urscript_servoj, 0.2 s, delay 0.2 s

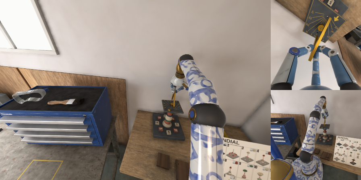R joints 2 37 12 43 -8 84 -90, 675 28 384, 28 1 -96, -10 99 -1, 3, tips 0 -14 147, 5 4 146, -7 4 145. Torso joints 574. Base. Camera 29 172 770, 82 19 -53, 23 -97 0
servoj([0.0428, 0.6483, 0.2082, 0.7473, -0.1410, 1.4687, -1.5721])
rq_move(250)
set_thumb([0.000, -0.014, 0.147])
set_index([0.005, 0.004, 0.146])
set_middle([-0.007, 0.004, 0.145])
set_torso([0.574])
set_base([0.000, 0.000, 0.0000])

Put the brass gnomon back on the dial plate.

servoj([0.0487, 0.6544, 0.2153, 0.7733, -0.1392, 1.4302, -1.5933])
set_thumb([0.000, 0.003, 0.137])
set_index([-0.009, -0.012, 0.133])
set_middle([0.005, -0.008, 0.135])
set_base([0.000, 0.000, -0.0003])
